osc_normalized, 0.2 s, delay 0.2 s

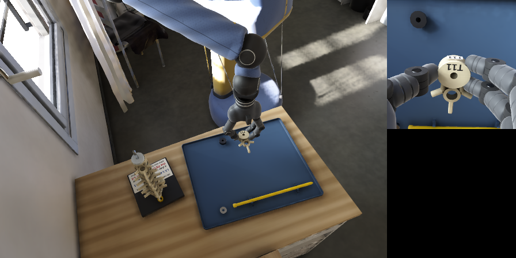R 443 -687 120, 1 -1 -100, 59 81 0, 30, tips 0 -26 176, 15 26 178, -15 26 178. Base. Camera 742 -1154 935, -46 37 -81, 74 67 -11

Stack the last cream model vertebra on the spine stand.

[-0.068, -0.287, 0.232, 0.003, -0.005, 0.049, 0.80, 0.000, 0.000, 0.000, 0.000, 0.000, 0.000, 0.000, 0.000, 0.000, 0.000, 0.000, 0.000]
